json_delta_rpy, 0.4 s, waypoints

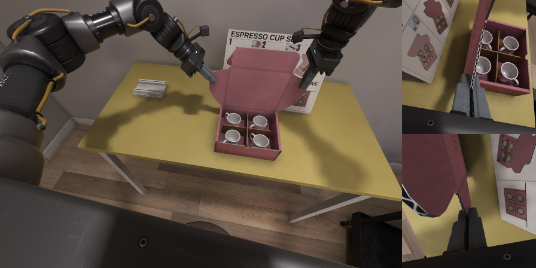R 643 -217 219, 0 4 -100, 100 5 0, 3. L 628 87 199, 3 -70 -71, -100 -5 0, 2. Base. Camera 121 16 584, 56 12 -82, 22 -98 0

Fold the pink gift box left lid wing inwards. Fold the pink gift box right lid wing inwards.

{"right": {"position": {"x": -3.0, "y": 0.3, "z": -0.2}, "rotation": {"roll": -0.5, "pitch": 0.0, "yaw": -3.5}, "grip": 0.00}, "left": {"position": {"x": -3.4, "y": 0.2, "z": -0.1}, "rotation": {"roll": 0.0, "pitch": 0.0, "yaw": 3.5}}, "base": {"forward": 0.2, "left": 0.0, "turn_left": 0.0}}
